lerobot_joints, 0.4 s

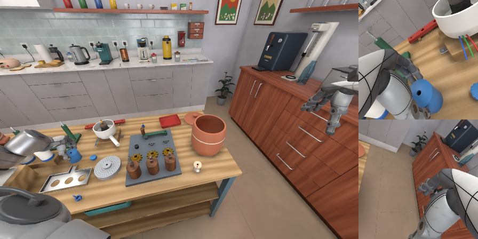R joints 66 76 -28 109 -103 94 -137, 567 -290 372, 0 0 -100, 100 0 0, 104, tips 9 -10 133, 25 112 135, 7 113 135, -11 113 131. L joints 32 117 -97 108 -11 -16 142, 350 709 59, 0 0 -100, -76 -65 0, 57, tips 13 -14 134, 26 -86 135, 7 -88 135, -11 -47 60. Torso joints 680. Base. Head 18 38. Camera 136 28 611, 75 24 -62, 31 -95 0
{"right_j1.pos": 65.7, "right_j2.pos": 76.2, "right_j3.pos": -28.2, "right_j4.pos": 109.2, "right_j5.pos": -103.5, "right_j6.pos": 93.8, "right_j7.pos": -136.5, "right_grip.pos": 100, "right_thumb_x.pos": 8.8, "right_thumb_y.pos": -10.0, "right_thumb_z.pos": 133.1, "right_index_x.pos": 24.9, "right_index_y.pos": 112.2, "right_index_z.pos": 134.9, "right_middle_x.pos": 6.5, "right_middle_y.pos": 112.7, "right_middle_z.pos": 135.3, "right_ring_x.pos": -11.4, "right_ring_y.pos": 113.1, "right_ring_z.pos": 131.4, "left_j1.pos": 32.0, "left_j2.pos": 117.5, "left_j3.pos": -97.4, "left_j4.pos": 108.2, "left_j5.pos": -10.9, "left_j6.pos": -16.1, "left_j7.pos": 142.4, "left_grip.pos": 55, "left_thumb_x.pos": 12.6, "left_thumb_y.pos": -13.9, "left_thumb_z.pos": 133.6, "left_index_x.pos": 26.1, "left_index_y.pos": -85.7, "left_index_z.pos": 135.2, "left_middle_x.pos": 7.2, "left_middle_y.pos": -87.6, "left_middle_z.pos": 135.5, "left_ring_x.pos": -10.6, "left_ring_y.pos": -46.9, "left_ring_z.pos": 60.3, "t1.pos": 679.8, "forward.pos": 0.0, "left.pos": 0.0, "turn_left.pos": 0.0, "pan.pos": 17.9, "tilt.pos": 38.1}

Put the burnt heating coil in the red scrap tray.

{"right_j1.pos": 65.7, "right_j2.pos": 76.1, "right_j3.pos": -28.3, "right_j4.pos": 109.1, "right_j5.pos": -103.5, "right_j6.pos": 93.8, "right_j7.pos": -136.6, "right_grip.pos": 100, "right_thumb_x.pos": 8.8, "right_thumb_y.pos": -9.9, "right_thumb_z.pos": 133.1, "right_index_x.pos": 24.9, "right_index_y.pos": 112.2, "right_index_z.pos": 134.9, "right_middle_x.pos": 6.5, "right_middle_y.pos": 112.7, "right_middle_z.pos": 135.4, "right_ring_x.pos": -11.4, "right_ring_y.pos": 113.1, "right_ring_z.pos": 131.4, "left_j1.pos": 23.7, "left_j2.pos": 121.6, "left_j3.pos": -84.2, "left_j4.pos": 113.5, "left_j5.pos": 6.6, "left_j6.pos": -17.0, "left_j7.pos": 127.7, "left_grip.pos": 61, "left_thumb_x.pos": 12.3, "left_thumb_y.pos": -11.4, "left_thumb_z.pos": 133.7, "left_index_x.pos": 26.1, "left_index_y.pos": -89.9, "left_index_z.pos": 135.2, "left_middle_x.pos": 7.2, "left_middle_y.pos": -90.4, "left_middle_z.pos": 135.5, "left_ring_x.pos": -10.5, "left_ring_y.pos": -43.7, "left_ring_z.pos": 69.9, "t1.pos": 679.8, "forward.pos": 0.0, "left.pos": 0.0, "turn_left.pos": 0.0, "pan.pos": 17.9, "tilt.pos": 38.1}
